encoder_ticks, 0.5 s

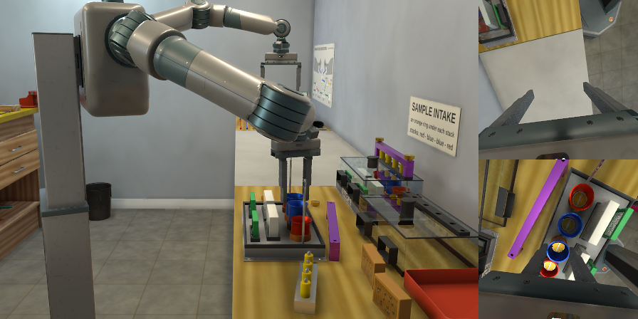R joints 51 59 -68 122 66 -89 -22, 476 -321 96, 1 0 -100, -99 15 -1, 55. L joints 111 28 -123 66 116 -78 93, 750 275 327, 0 0 -100, -89 46 0, 128. Torso joints 864. Base. Camera -164 -1388 483, 39 89 -22, 92 -40 0
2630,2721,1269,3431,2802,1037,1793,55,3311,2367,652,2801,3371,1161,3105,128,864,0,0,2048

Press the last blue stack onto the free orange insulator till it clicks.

2629,2722,1269,3432,2803,1037,1794,66,3312,2368,652,2803,3371,1161,3106,128,864,0,0,2048
